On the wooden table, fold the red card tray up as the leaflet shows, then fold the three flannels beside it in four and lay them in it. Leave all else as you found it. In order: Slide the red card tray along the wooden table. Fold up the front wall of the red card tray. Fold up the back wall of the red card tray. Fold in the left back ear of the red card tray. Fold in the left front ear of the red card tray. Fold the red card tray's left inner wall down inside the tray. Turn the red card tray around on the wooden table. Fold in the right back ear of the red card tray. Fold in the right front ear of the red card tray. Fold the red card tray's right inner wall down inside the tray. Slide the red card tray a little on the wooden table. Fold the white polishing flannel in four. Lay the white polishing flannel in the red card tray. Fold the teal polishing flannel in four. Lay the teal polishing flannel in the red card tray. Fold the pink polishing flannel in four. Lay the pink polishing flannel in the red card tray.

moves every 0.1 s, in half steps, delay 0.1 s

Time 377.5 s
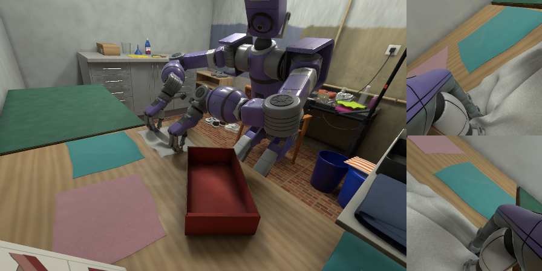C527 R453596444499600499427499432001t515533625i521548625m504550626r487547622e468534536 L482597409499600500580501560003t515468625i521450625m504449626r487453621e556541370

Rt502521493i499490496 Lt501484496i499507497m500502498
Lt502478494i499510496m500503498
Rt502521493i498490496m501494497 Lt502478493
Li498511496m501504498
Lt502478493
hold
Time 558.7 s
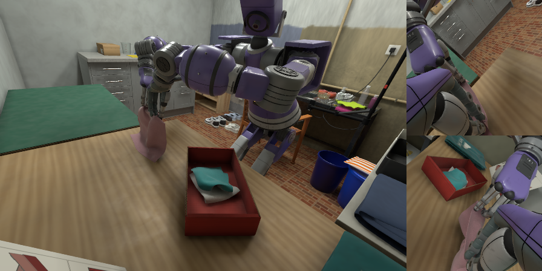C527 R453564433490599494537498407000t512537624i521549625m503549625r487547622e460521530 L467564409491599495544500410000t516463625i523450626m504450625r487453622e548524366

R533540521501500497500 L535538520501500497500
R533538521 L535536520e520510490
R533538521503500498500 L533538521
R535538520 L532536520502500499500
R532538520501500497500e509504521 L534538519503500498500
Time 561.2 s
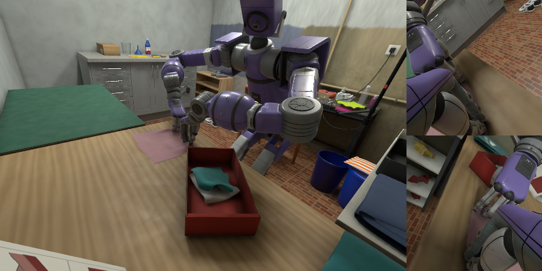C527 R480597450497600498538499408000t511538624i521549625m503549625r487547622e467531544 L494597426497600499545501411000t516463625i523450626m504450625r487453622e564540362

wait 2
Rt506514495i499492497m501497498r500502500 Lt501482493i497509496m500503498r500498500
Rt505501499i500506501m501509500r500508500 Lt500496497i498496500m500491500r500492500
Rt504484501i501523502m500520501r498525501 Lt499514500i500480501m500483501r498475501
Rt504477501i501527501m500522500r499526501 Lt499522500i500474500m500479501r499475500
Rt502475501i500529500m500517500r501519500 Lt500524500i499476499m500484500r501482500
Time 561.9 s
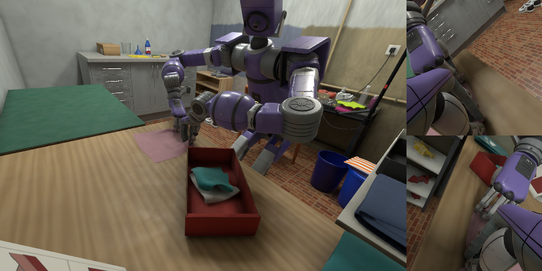C527 R480597450497600498538499408020t515528624i521559626m504566626r486567623e467531544 L494597426497600499545501411020t515472624i522438625m504435625r486433623e564540362

Rt501480499i500524497m500513499r502510499 Li498476498m500484499r502490499
Rt501486499i500520497m500507500r501506499 Lt500509499i498482498m500487499r501493499
R498506501t500487499i500517497 Lt500507500i499486499m500489500
Rt500492500i500505501m501503501 Li500499501m500491501
Rt500501501i500498502m501500501r500497500 Lt500505501i501507502
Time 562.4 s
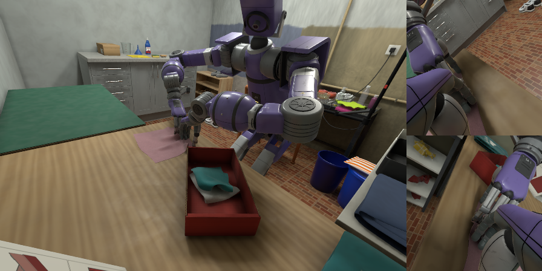C527 R480597451497600498538499408053t516512623i521583623m504576625r488578622e467531545 L495597426497600499545501411053t515485623i520413623m504422624r488421621e564540362

Rt500510501i500492502m500499500r500495500 Lt501497501i501505502m500498501r500503500
Rt500518499i500488500m500497499 Lt501489500i501506501m500502500
Rt501519498i500489499 Lt502481498i500507500m500506499
Rt501513499m500497500r500497500 Lt501481497i500508499
Rt500504500i500496500m500497500r500495500 Lt501489498m500505499r500503500
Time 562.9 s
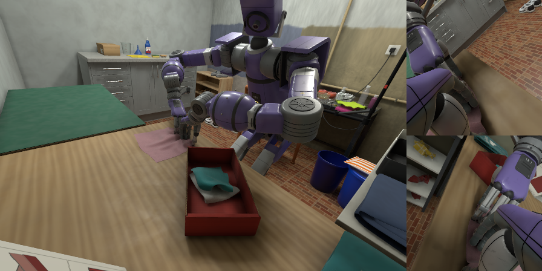C527 R480597450497600498538499408031t516527623i521572624m504572624r488574622e467531544 L494597426497600499545501411037t516474623i521420625m504424624r488424621e564540362

Rt499498501i500498501m500497501r500494500 Lt500498500i500505500m500504500r500505500
Rm500497501r500495500 Lt500503501i500503500r500505500
Rt500497501r500496500 Lt499505502m500502501r500504500
Rm500498500r500497500 Li500502500r500503500
R498506504m500498500r500497500 L501504494t500503501i500501500
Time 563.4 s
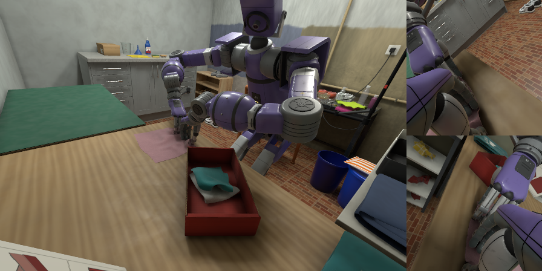C527 R480597450497600498538499408027t516528623i521570625m504569625r488566622e467531544 L494597426497600500545501411029t515471623i520424625m504429625r488429621e564540362

R497506507t500497501 L502504492r500502500
R497506509 L503504491t500502500
R497506509 L505504492
R497506509r500499500 L503504493t500502500
R497506509 L502504492
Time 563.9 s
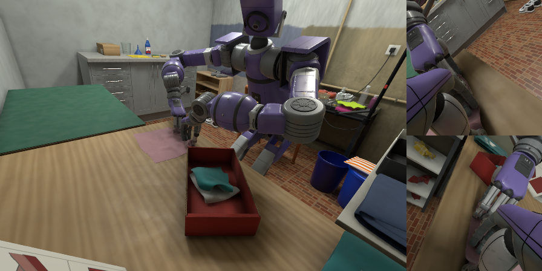C527 R479597451497600497538499408028t515527624i521573625m504567625r488564622e467531545 L495597425497600500545501411033t515473624i520421625m504429625r488432621e565540361

R495506508 L503504491t500502501
R495506508 L503504491
R497506509 L505504492
R497506509 L505506492
R497506509 L503506493
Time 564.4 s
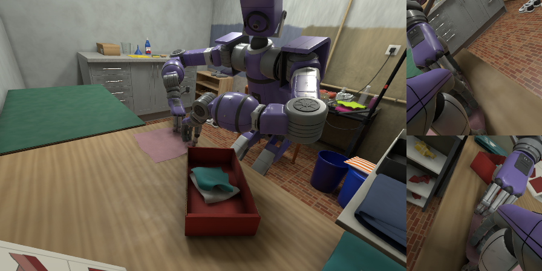C527 R479597453497600497538499408029t515527624i521574626m504567625r488563622e468531547 L496597424497600500545501411032t515473624i520423625m504429625r488432621e567540361

R495506508 L502504492
R495506508 L503506491
R495506510 L503506491
R495506510 L503506491
R497506509 L503504491
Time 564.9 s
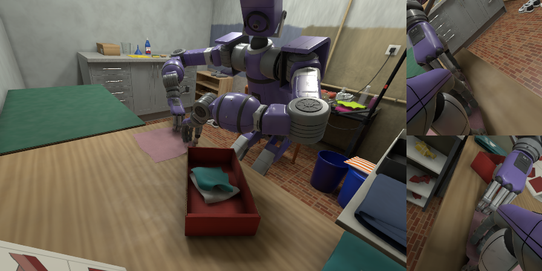C527 R478597454497600497538499408031t516527624i521577626m504567625r488563622e469530548 L496597422497600500545501411032t515472624i520423625m504428625r488432621e568540360

R497506509 L503506491
R497506509t500498500 L503506491
R495506508
hold
hold
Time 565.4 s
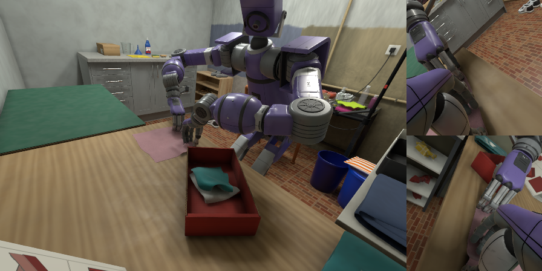C527 R478597455497600497538498408033t515526624i521580626m504567625r488563622e469530549 L497597421496600500545502411030t516470624i520424625m504426625r488432621e569540360

L505506497499494498500
L509506499499488498500
L513506501498486497500
L511504502499486498500
L511504502499486498500
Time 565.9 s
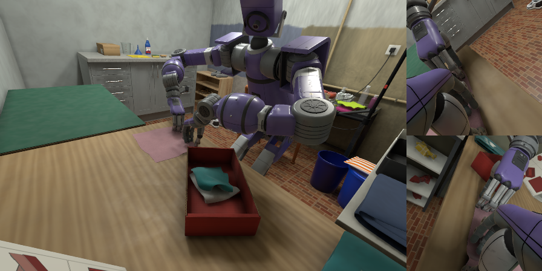C527 R478597455497600497538498408033t515526624i521580626m504567625r488563622e469530549 L498597422497600499552501415029t515470624i520424625m504428625r488432621e570540360

L511504502499486498500
L512506504499486498500
L510504505501486497500m500501500r500501500
L512504504501486497500e511498498
L511504502499486498500e511498498
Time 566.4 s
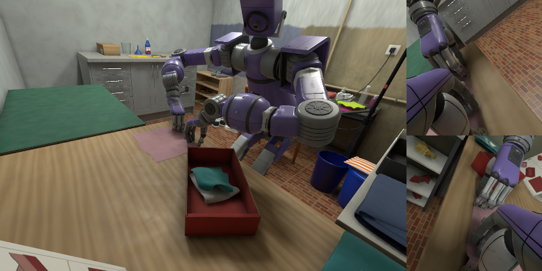C527 R478597455497600497538499408032t515526624i521578626m504567625r488563622e469530549 L501597423498600499563501422029t515471624i520424625m504428625r488432621e573541359

L511504502499486498500e511502498
L509504503500486500500e509506499
hold
L504504499499496498500
hold
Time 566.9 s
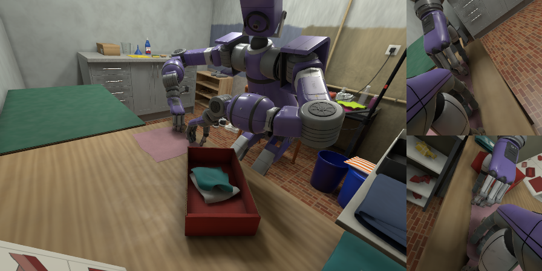C527 R478597455497600497538499408032t515526624i521578626m504567625r488563622e469530549 L503597424498600499571501429029t515470624i520424625m504428625r488433621e576541358

hold
hold
R498496504 L501494497
R498484504t500495501i500495500m500504501r500505500e498484501 L501482497t500506500i501499500m500499500r500496500
R500474500t500490501i500505500m500510501r500512500e498484501 L500472500t500510500i501496500m500493500r500490501
R499472498t500487500i500511500m500514500r500517500 L500474500500498500500t500513500i500494500m500489500r500487500
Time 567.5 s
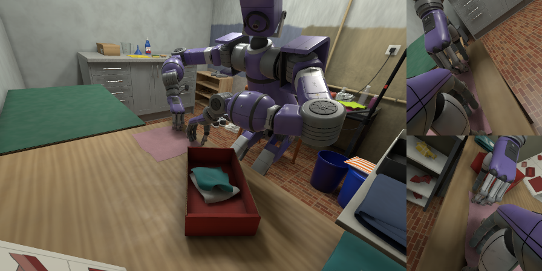C527 R477594456497600498538499408032t515523624i521572626m504569626r488565622e469528550 L503594424498600499571500429035t515476624i521424625m504428625r488431621e576540358

R492480498502510499500m500512500r500515500 L494482494502488499500t500511500r500488500
R485488495501520497500m500507499 L488486489502478499500
R484492494499524498500 L487490484500472500500r500497500
R483492496500526500500 L487492484500470500500
R483490496500526500500 L487492487500470500500
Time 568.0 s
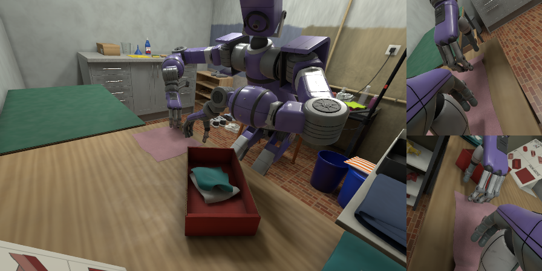C527 R475590455498600498524499403056t515512624i521582625m504582625r488582622e469527551 L501590422499600499582501443055t515489624i521419625m504418625r488417622e576539358

R482490495499526498500 L487490487500470500500
R482492495499526498500 L487492484500472500500
R484492494502526499500 L486492485500472500500
R484492494502526499500 L487492487500470500500
R482492495500526500500 L488490486500470500500
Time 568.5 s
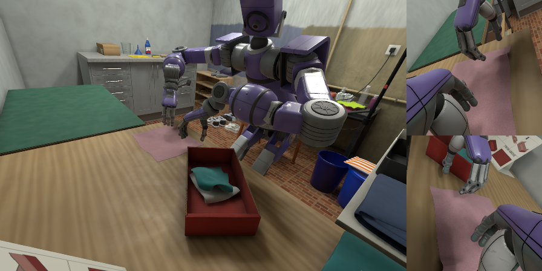C527 R470587454499600499499499400056t515511624i521582625m504582625r488582622e470526551 L497588418499600499595500468055t515489624i521419625m504418625r488417622e576540358

R483492496500526500500 L487490487500472500500
R482490495499524498500 L487492487500472500500e487496502
R482492495499524498500 L487492484500470500500e488500503
R482492495500526500500 L486492485500472500500e486504504
R485496491500528500500 L485498488501470502500
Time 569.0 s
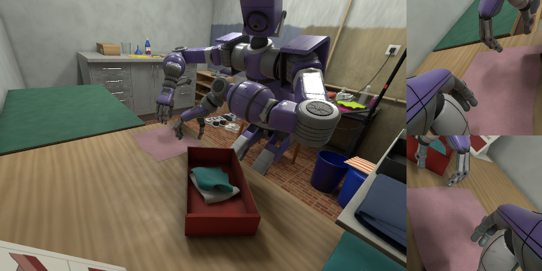C527 R465585452500600499472499404056t515511624i521582625m504582625r488582622e469527550 L493585413500600500600500498055t515489624i521419625m504418625r488417622e572541360

R485502488500528500500 L485502491501470502500
R487504487499530498500 L485504491502470499500
R485504488499530498500 L485504491502470499500
R485504488500530500500e489504479 L486506493500468500500
R487504487500528500500 L485506491500468500500
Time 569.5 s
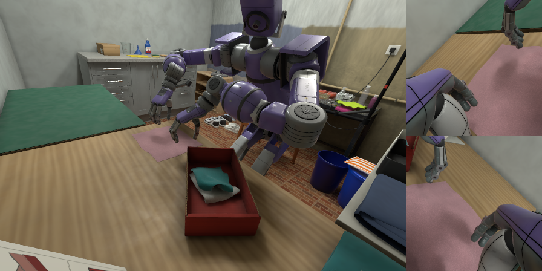C527 R460586449501600499446499416056t515511624i521582625m504582625r488582622e467529545 L489586411499600501596500528055t515489624i521419625m504418625r488417622e566545363

R487504487500528500500 L485504491501470502500
R485506488500530500500 L483504492501470502500
R485506488499530498500 L485506491500470500500e472506516
R488504489499528498500 L486506493500472500500e474504515
R493502493500518500500 L490502495500482500500
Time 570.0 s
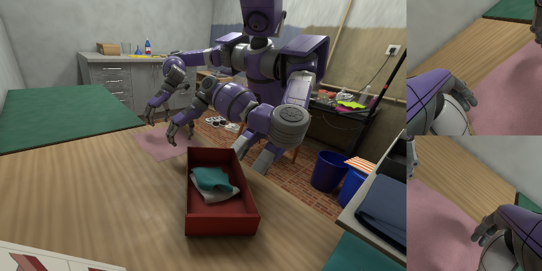C527 R457587446502600498427500432056t515511624i521582625m504582625r488582622e465532540 L485587409498600502585500552055t515489624i521419625m504418625r488417622e561548366

hold
hold
R500500500
R500502500 L501502502
R498514501500498500500 L502516503500498500500
R499528503500496500500 L503528505500496500500
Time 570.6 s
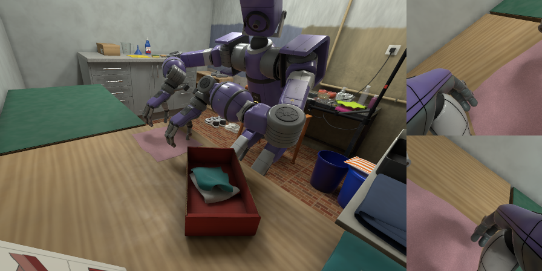C527 R456587445502600497424500435056t515511624i521582625m504582625r488582622e464533538 L484588408498600502583500556055t515489624i521419625m504418625r488417622e559548367

R499534503500496500500 L504534507500496500500
R499534503500496500500 L504534507500496500500
R499526503 L502526503
R500518500 L500516500
R500514500 L500514500
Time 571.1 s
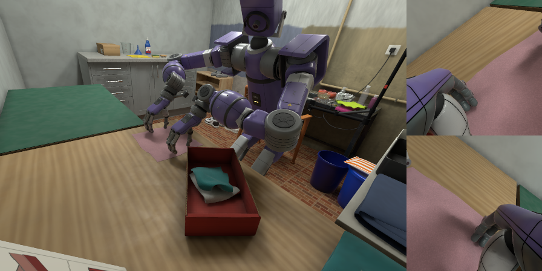C527 R456595446502600498426500433056t515511624i521582625m504582625r488582622e465536538 L485596410498600502581500559055t515489624i521419625m504418625r488417622e560553370

R500512500 L500512500
L500508500
R501506502
Rm500500501
hold
Rt500504501i500497500m500498501r500497500 Lt500496500i500503500m500502500r500503500
Rt500506501i500495500m500496501r500495500 Lt500494500i500505500m500504500r500505500
Lr500505500
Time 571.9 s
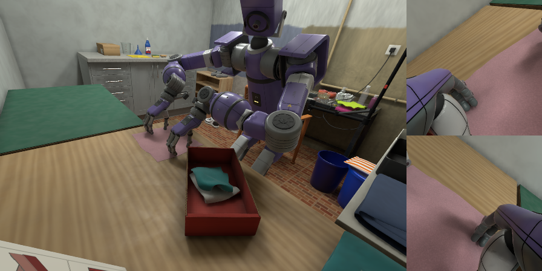C527 R456597446501600497426499433056t515511624i521582625m504582625r488582622e465537538 L485597410498600502581501559055t515489624i521419625m504418625r488418622e560554370

Rt500505500i500495500m500495500r500495500 Li500504500m500504500r500505500
Rt500505499i500495500m500495500r500495500 Lt500495500i500504500m500504500r500505500
Ri500495500m500495500r500495500 Li500504500m500504500r500505500
R500508500500500500500t500505500i500495500m500495500r500494500 Lt500495500i500504500m500504500r500505500
Rt500504500i500495500m500495500r500494500 Li500504500m500504500r500505500
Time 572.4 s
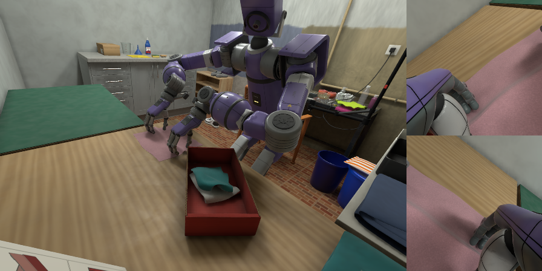C527 R456597446501600497426499433043t515517624i521574625m504576625r488574622e465536538 L485597410498600502581500559046t514486624i521426625m504424625r488426622e560554370

Ri500495500r500494500 Lt501495500i500504500m500504500r500505500
Rt500504500i500495500m500496500r500494500 Lt501495500i500504500m500504500r500505500
Rt500505500i500495500m500496500r500494500 Lt501494500i500503501m500504501r500505500
Ri500495500m500496501r500494500 Li500504501m500504501r500505500
Rt500506500i500495500m500496501r500494500 Lt500494500i500504500m500504500r500505500
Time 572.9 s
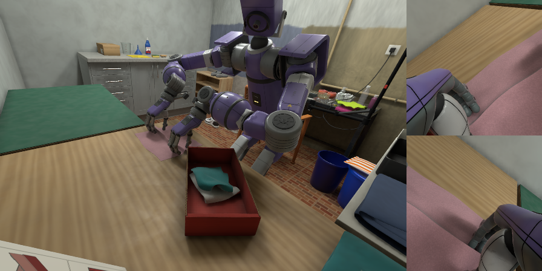C527 R456597446501600497426499433034t515519624i521567625m504570625r488565622e465537538 L485597410499600502581500559038t515483624i521432625m504429625r488433622e560554370

Rt500506500i500495500m500496500r500494500 Lt500494500i500507500m500505500r500505500
Rt500506500i500494500m500495500r500494500 Lt500494500i500507500m500505500r500505500
Rt500506500i500494500m500495500r500494499 Lt500494500m500504500r500505500
Rt500507500i500494500m500496500r500494499 Lt500494500i500507499m500505500r500505500
Rt500507499i500494499m500495500r500494500 Lt500494500i500507499m500505500r500505500
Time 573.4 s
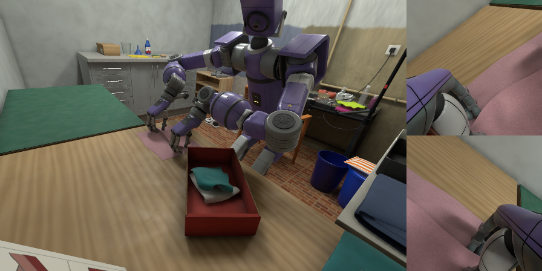C527 R456597446501600497426499433022t515524625i521559626m504563625r488556622e465536538 L485597410498600502581500559024t515477625i521439626m504436625r488441622e560554370

Rt500508499i500494499m500495500 Lt500493499i500506499r500506500
Rt500508499i500494499r500495500 Lt500492499i500505500m500505500r500506500
Ri500496500m500495500 Lt500493499i500504500m500505500r500506500
Rt500501500i500496500m500495500 Lt500494500i500504500r500505500
Ri500496499m500495500 Lt500494500i500505499m500505500
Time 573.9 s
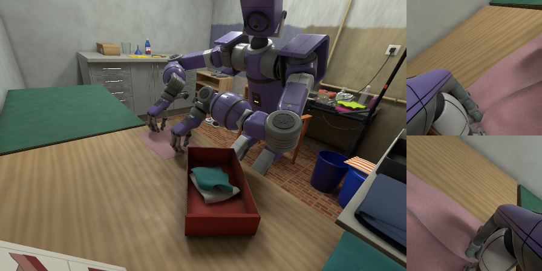C527 R456597446501600497426499433010t515530625i521551625m504557625r487548622e465536538 L485597410498600502581500559010t515471624i521448625m504443625r488449622e560554370

Ri500496499m500495500 Lt500494500m500505500
Rm500494500 Lt500498500i500503499m500505500
Rt500505499i500501500m500499499 Lm500506499
Rt501513498i499497499m500498499 Lt501491498i500501500m500502499
Rt501519495i499493497m500497498 L503508501t501484496i500504499m500503498
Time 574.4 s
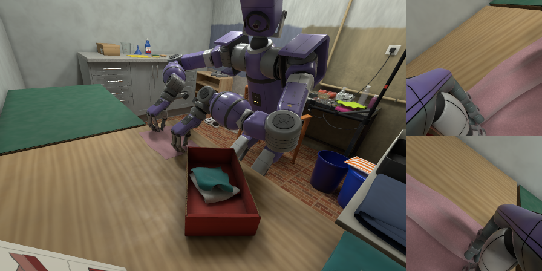C527 R456596445501600497426499433007t515528625i521548625m504552626r488547621e465537538 L485597410498600502581501559005t515470625i521452625m504448626r488453622e560553370

Rt502523493i499491496m500495498 Lt502478493i499508497m500504497
Ri499489495 Lt502478493i499509496
Lm500506497
hold
hold
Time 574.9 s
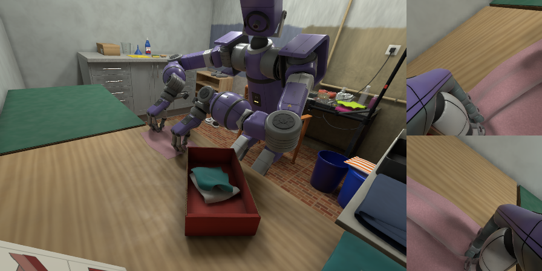C527 R456596445501600497426499433000t515536624i520549625m504549624r488547621e465537538 L485597410498600502581501559001t515466625i521451625m504447625r488453622e560554370

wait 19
R501500504 L502500499
R501492504 L502490499
R499484503 L502484499
R500478500 L501478497m501505498e494484494
R500472500 L499472498
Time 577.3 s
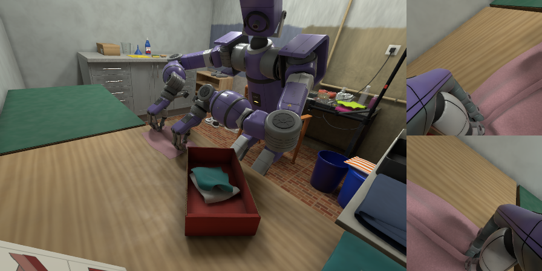C527 R456595446501600497426499433000t515537623i520549625m504549624r488547621e465536539 L485595410498600502581500559000t515464625i521450625m503448625r488453622e560553370

R498464501 L500464500
R498462501e496478501 L501462502
R500466500 L500464500
R500478500 L499478498i499512495
hold
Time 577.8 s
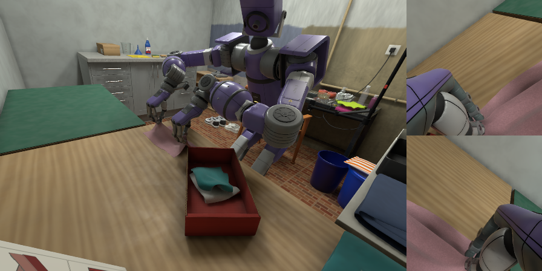C527 R456585446501600497426499433000t515537623i520549625m504549624r488547621e464531539 L485585410498600502581501559000t516464625i521450626m504448625r488453622e557548368

hold
Lt501482493
hold
hold
Li498512495
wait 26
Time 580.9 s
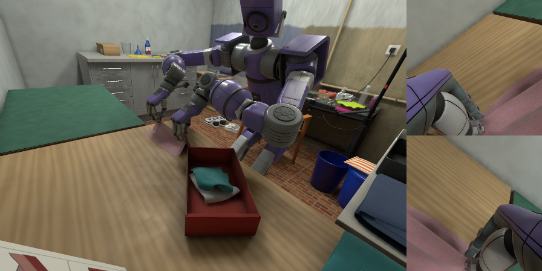C527 R456585446501600497426499433000t515537623i520549625m504549624r488547621e464531539 L485585410498600502581500559000t516462624i521449626m504449625r488453622e557548368

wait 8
R500484500 L500484500
R500470500 L500470500
R500464500 L500464500
R500466500 L501468502
R500480500 L500480500
